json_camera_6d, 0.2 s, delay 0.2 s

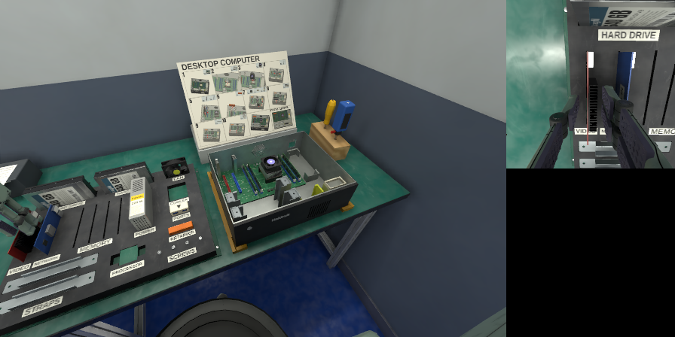R -589 147 502, 0 72 69, 93 -26 26, 30. Base. Camera 512, 0 -72 -69
{"arm": {"position": [-0.589, 0.147, 0.502], "rotation": [-0.368, -0.644, 0.671, 0.930, -0.256, 0.264], "gripper": 0.030}, "base": [0.000, 0.000, 0.000]}

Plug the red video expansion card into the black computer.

{"arm": {"position": [-0.589, 0.161, 0.515], "rotation": [-0.369, -0.651, 0.664, 0.930, -0.253, 0.268], "gripper": 0.030}, "base": [0.000, 0.000, 0.000]}
